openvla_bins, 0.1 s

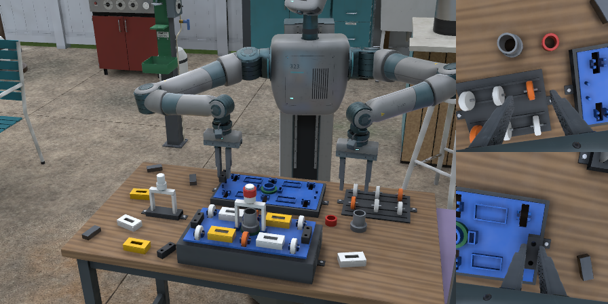R -14 79 1955, 3 90 43, -96 -10 27, 21. L 419 118 1807, 3 90 44, -95 -11 29, 68. Base. Camera 994, -4 -90 -44

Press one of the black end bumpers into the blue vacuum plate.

128 128 128 128 128 128 0 128 128 128 128 128 128 136 128 128 128
